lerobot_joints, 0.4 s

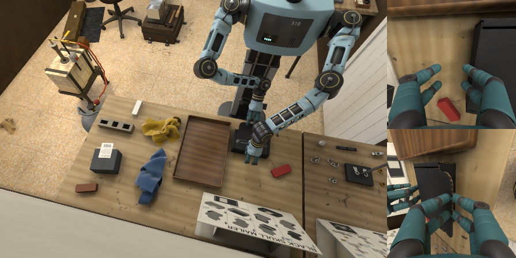R joints 63 18 -116 114 14 -87 -66, 375 -16 68, 63 1 -78, -78 -1 -63, 0, tips 19 -9 128, 19 5 130, -19 5 130, -19 -9 128. L joints 75 -2 -109 48 -99 61 -122, 566 1 62, 18 1 -98, -98 -2 -18, 37, tips 19 27 131, 19 -26 131, -19 -27 131, -19 27 131. Torso joints 811. Base. Camera 969 -184 1054, -44 -12 -89, -24 97 -1
{"right_j1.pos": 63.1, "right_j2.pos": 18.0, "right_j3.pos": -116.0, "right_j4.pos": 114.1, "right_j5.pos": 13.6, "right_j6.pos": -87.0, "right_j7.pos": -65.8, "right_grip.pos": 0, "right_thumb_x.pos": 18.7, "right_thumb_y.pos": -9.1, "right_thumb_z.pos": 127.5, "right_index_x.pos": 18.6, "right_index_y.pos": 4.8, "right_index_z.pos": 130.1, "right_middle_x.pos": -18.6, "right_middle_y.pos": 4.7, "right_middle_z.pos": 130.3, "right_ring_x.pos": -18.6, "right_ring_y.pos": -9.3, "right_ring_z.pos": 128.3, "left_j1.pos": 75.1, "left_j2.pos": -1.7, "left_j3.pos": -109.0, "left_j4.pos": 48.1, "left_j5.pos": -98.7, "left_j6.pos": 60.8, "left_j7.pos": -122.4, "left_grip.pos": 33, "left_thumb_x.pos": 18.5, "left_thumb_y.pos": 27.1, "left_thumb_z.pos": 130.7, "left_index_x.pos": 18.6, "left_index_y.pos": -26.4, "left_index_z.pos": 130.9, "left_middle_x.pos": -18.6, "left_middle_y.pos": -26.7, "left_middle_z.pos": 131.0, "left_ring_x.pos": -18.6, "left_ring_y.pos": 26.7, "left_ring_z.pos": 131.2, "t1.pos": 811.3, "forward.pos": 0.0, "left.pos": 0.0, "turn_left.pos": 0.0}

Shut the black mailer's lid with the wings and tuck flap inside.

{"right_j1.pos": 62.5, "right_j2.pos": 17.0, "right_j3.pos": -118.1, "right_j4.pos": 111.3, "right_j5.pos": 8.4, "right_j6.pos": -87.0, "right_j7.pos": -64.1, "right_grip.pos": 0, "right_thumb_x.pos": 18.8, "right_thumb_y.pos": 13.9, "right_thumb_z.pos": 114.3, "right_index_x.pos": 18.6, "right_index_y.pos": -32.1, "right_index_z.pos": 96.7, "right_middle_x.pos": -18.6, "right_middle_y.pos": -33.3, "right_middle_z.pos": 96.7, "right_ring_x.pos": -18.6, "right_ring_y.pos": 29.0, "right_ring_z.pos": 99.8, "left_j1.pos": 74.8, "left_j2.pos": -2.0, "left_j3.pos": -109.0, "left_j4.pos": 47.4, "left_j5.pos": -98.7, "left_j6.pos": 60.7, "left_j7.pos": -122.9, "left_grip.pos": 37, "left_thumb_x.pos": 18.5, "left_thumb_y.pos": 30.3, "left_thumb_z.pos": 131.0, "left_index_x.pos": 18.6, "left_index_y.pos": -26.6, "left_index_z.pos": 130.6, "left_middle_x.pos": -18.6, "left_middle_y.pos": -27.1, "left_middle_z.pos": 130.9, "left_ring_x.pos": -18.6, "left_ring_y.pos": 31.1, "left_ring_z.pos": 132.0, "t1.pos": 810.9, "forward.pos": 0.0, "left.pos": -0.2, "turn_left.pos": 0.0}
